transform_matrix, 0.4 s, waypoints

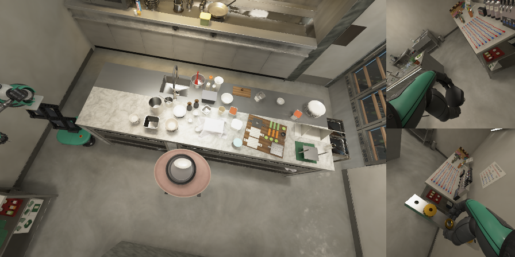R 467 -182 385, 0 -1 -100, 99 -15 0, 26, tips 15 27 125, 24 68 125, 6 68 125, -10 43 56, -22 42 50. L 469 182 386, 0 0 -100, -99 -15 0, 48, tips 15 -13 125, 24 -76 125, 7 -75 125, -10 -43 55, -22 -42 51. Base. Camera 764 1935 1925, -37 1 -93, -10 99 5
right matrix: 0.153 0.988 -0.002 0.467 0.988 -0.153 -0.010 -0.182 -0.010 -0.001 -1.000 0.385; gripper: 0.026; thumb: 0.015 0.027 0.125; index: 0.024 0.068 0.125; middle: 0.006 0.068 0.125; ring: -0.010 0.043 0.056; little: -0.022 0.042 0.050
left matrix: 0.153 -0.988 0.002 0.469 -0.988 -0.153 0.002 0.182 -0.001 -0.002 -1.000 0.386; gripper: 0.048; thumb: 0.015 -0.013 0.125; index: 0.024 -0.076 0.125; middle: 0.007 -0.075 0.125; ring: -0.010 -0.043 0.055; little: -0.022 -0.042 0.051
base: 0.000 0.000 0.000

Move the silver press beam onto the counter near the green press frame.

right matrix: 0.153 0.988 -0.003 0.468 0.988 -0.153 -0.010 -0.182 -0.010 -0.002 -1.000 0.386; gripper: 0.011; thumb: 0.019 0.061 0.111; index: 0.022 0.049 0.119; middle: 0.005 0.052 0.118; ring: -0.011 0.043 0.056
left matrix: 0.153 -0.988 0.000 0.470 -0.988 -0.153 0.002 0.181 -0.002 -0.001 -1.000 0.386; gripper: 0.033; thumb: 0.017 -0.036 0.121; index: 0.022 -0.064 0.122; middle: 0.007 -0.065 0.122; ring: -0.010 -0.043 0.056
base: 0.052 -0.002 0.083
